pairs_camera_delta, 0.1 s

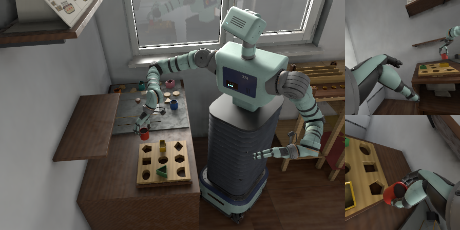R -154 88 1299, 6 77 63, -83 38 -40, 41, tips 13 11 105, 21 65 106, 6 65 105. L 390 179 1081, -69 32 65, 70 5 71, 81, tips 13 10 103, 18 -89 104, 3 -90 105. Base. Camera 1005, -6 -77 -63

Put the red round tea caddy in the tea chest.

R: position x=+37 y=+23 z=-43 rotation rx=+0.1 ry=+0.4 rz=+0.3 grip=-15 thumb thumb_x=+2 thumb_y=+26 thumb_z=-5 index index_x=-2 index_y=-14 index_z=-2 middle middle_x=+0 middle_y=-13 middle_z=-3 | L: position x=+0 y=+0 z=+0 | base forward=+0 left=+0 turn_left=+0.0
